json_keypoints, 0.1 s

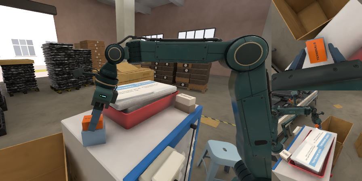R 419 265 1204, 20 30 -93, 83 -56 0, 67. Camera 83 431 1412, 64 -71 -29, -74 -67 0
{"arm": {"points": [394.8, 229.6, 1316.1, 383.4, 289.8, 1204.1, 455.3, 241.2, 1204.4]}}

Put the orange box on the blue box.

{"arm": {"points": [389.2, 223.7, 1341.1, 361.8, 295.3, 1229.1, 466.3, 223.4, 1229.4]}}
